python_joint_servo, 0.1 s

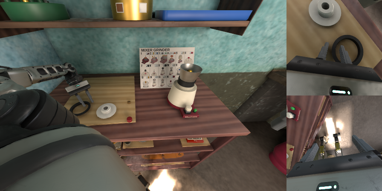R joints 119 42 -94 110 -64 97 -111, 377 -145 257, 0 0 -100, 0 -100 0, 110. L joints 99 107 -118 71 -59 96 -132, 182 563 28, -4 -60 -80, -100 6 0, 36. Torso joints 375. Head 42 42. Camera 103 56 435, 56 50 -66, 66 -75 0
right.servo_j([2.081, 0.724, -1.646, 1.912, -1.122, 1.690, -1.940])
right.gripper.move(0.110)
left.servo_j([1.736, 1.874, -2.061, 1.243, -1.022, 1.675, -2.312])
left.gripper.move(0.036)
torso.move(0.375)
head.move(0.725, 0.725)

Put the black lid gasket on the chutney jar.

left.gripper.move(0.000)
head.move(0.722, 0.725)
